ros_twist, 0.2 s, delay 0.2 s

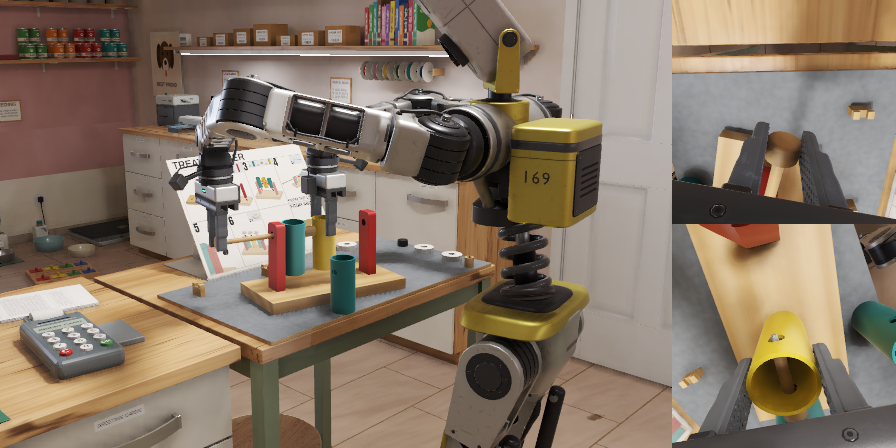R 418 12 1011, -1 0 -100, -91 42 1, 49. L 518 229 1011, 1 0 -100, 91 -42 1, 27. Base. Camera -492 1272 1390, 56 -80 -23, -82 -57 -1

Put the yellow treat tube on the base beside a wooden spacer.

right_twist: {linear: {x: -0.001, y: 0.004, z: 0.000}, angular: {x: 0.00, y: 0.00, z: 0.00}}
right_gripper: {position: 0.044}
left_twist: {linear: {x: -0.001, y: -0.006, z: 0.001}, angular: {x: 0.00, y: 0.00, z: 0.00}}
left_gripper: {position: 0.000}
cmd_vel: {linear: {x: 0.000, y: 0.000}, angular: {z: 0.00}}
